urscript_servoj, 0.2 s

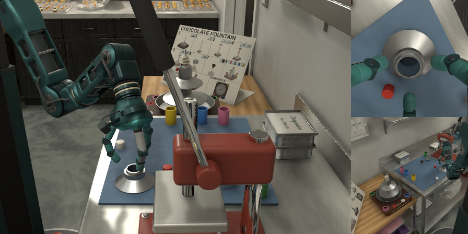R joints 11 22 111 -19 -96 -158, 502 -114 960, 0 0 -100, -76 65 0, 63, tips 0 -40 152, 35 20 153, -34 20 153. Torso joints 710. Base. Camera 916 -831 1458, -35 83 -43, 92 39 0
servoj([0.1839, 0.3763, 1.9387, -0.3274, -1.6784, -2.7655])
rq_move(146)
set_thumb([0.000, -0.040, 0.152])
set_index([0.035, 0.020, 0.153])
set_middle([-0.034, 0.020, 0.153])
set_torso([0.710])
set_base([0.000, 0.000, 0.0000])

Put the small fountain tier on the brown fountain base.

servoj([0.1793, 0.3562, 1.9141, -0.3338, -1.6393, -2.7412])
rq_move(147)
